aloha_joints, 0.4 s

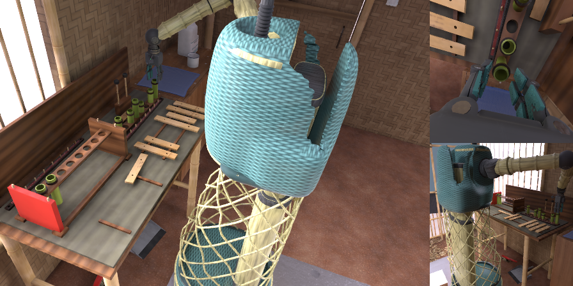R joints 116 68 37 106 92 60 -54, 645 -503 159, 0 -1 -100, 100 -5 0, 47. Torso joints 827. Base. Camera -58 1007 1084, 16 -75 -64, -95 -28 10
[2.032, 1.186, 0.640, 1.849, 1.601, 1.056, -0.945, 0.42, 0.827, 0.000, 0.000, 0.000]

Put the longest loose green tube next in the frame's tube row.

[2.015, 1.178, 0.637, 1.842, 1.596, 1.035, -0.942, 0.42, 0.827, 0.000, 0.000, 0.000]
